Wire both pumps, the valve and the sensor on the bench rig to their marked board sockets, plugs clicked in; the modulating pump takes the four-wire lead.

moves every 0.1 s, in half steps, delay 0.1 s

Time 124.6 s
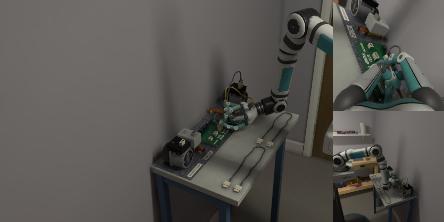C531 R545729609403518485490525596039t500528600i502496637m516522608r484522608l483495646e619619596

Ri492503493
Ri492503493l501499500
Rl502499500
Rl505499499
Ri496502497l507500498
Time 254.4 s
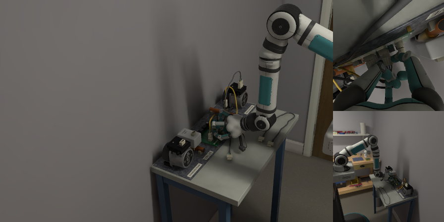C531 R536734599429547552452413513039t500528600i516501643m516522608r484523608l482494645e591603561

R507502499501500498500
R504502500504500497500
R505502503505500496500
R507502504506500494500
R507502504506502494500
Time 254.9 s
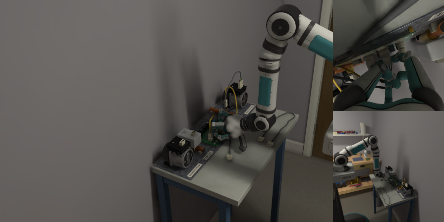C531 R536734600430547554450414510040t500528600i516501643m516522608r484523608l482494645e591604560

R507502504
R507502504501502498500
R508502507
hold
hold
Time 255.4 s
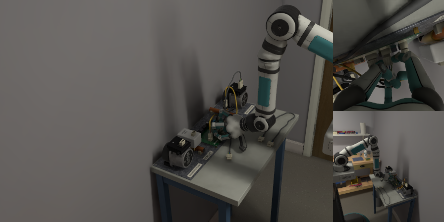C531 R537735601432547556448415508039t500528600i516502643m516522608r483522608l483494644e590604560

R506500501
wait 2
R503502499
R501502498
R498502499494502494500
R497504498488502489500
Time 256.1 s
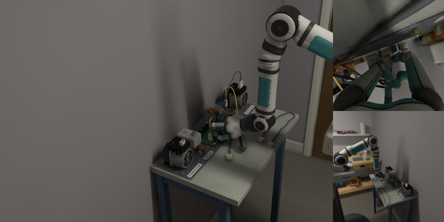C531 R537735601432548556448415509039t500528600i516502643m516522608r483522608l483494644e590604560

R498504499483500486500
R499504502480498487500
R502504501487498490500
hold
hold
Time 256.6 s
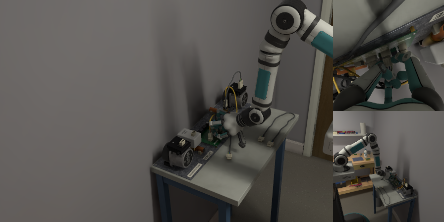C531 R536736601437560549440422519039t500528600i515503642m516522608r484522608l482496644e593599559

R501502498491500492500
R500502500484500488500
R500502500482500488500l511497495
R500502500482500488500
R500502500487500490500
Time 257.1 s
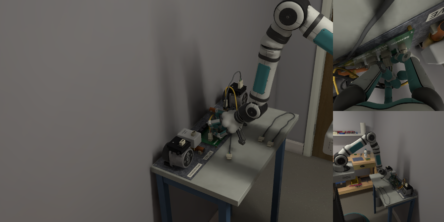C531 R536736601442569543435429526039t500528600i514503642m517521608r484522608l481496644e596595559

hold
hold
Rt500496509i490498495
Rt500487525i489499494
R502504501497500498500t500485526
Rt500482525
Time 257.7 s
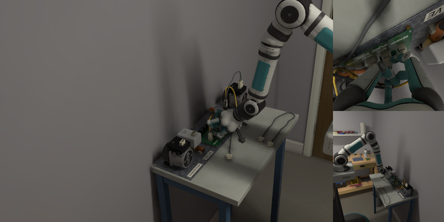C531 R536736601443571541433431528036t500525609i514502642m517521607r484522608l480496645e597594559

Rt500486516
Rt500481518
Rt500475520
Rt500474519i491500495l514498493
hold
